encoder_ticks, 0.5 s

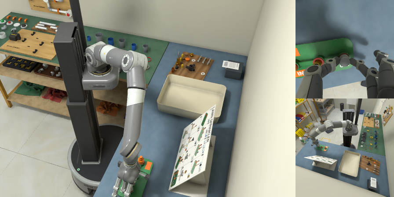R joints 48 62 -38 80 25 54 10, 247 -642 61, -6 -10 -99, -49 -86 12, 26, tips 0 -26 175, 30 95 177, 0 23 178, -30 95 177. Torso joints 828. Base. Camera 337 -1371 1413, 0 70 -71, 100 -1 0
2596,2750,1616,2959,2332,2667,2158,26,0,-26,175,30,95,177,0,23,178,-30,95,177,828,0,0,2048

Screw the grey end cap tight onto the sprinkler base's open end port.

2538,2875,1433,2849,2392,2905,2774,11,0,-11,170,30,94,177,0,1,169,-30,95,177,828,0,0,2048
